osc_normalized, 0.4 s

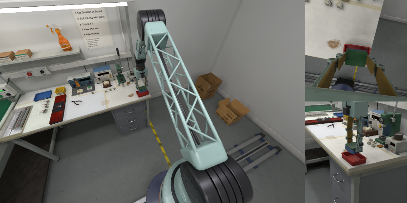R 972 -80 95, 0 1 -100, 6 -100 -1, 80. Camera 53 179 896, 62 -26 -74, -39 -92 0

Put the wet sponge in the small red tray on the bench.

[-0.003, -0.002, -0.036, -0.003, 0.004, -0.021, 0.10]
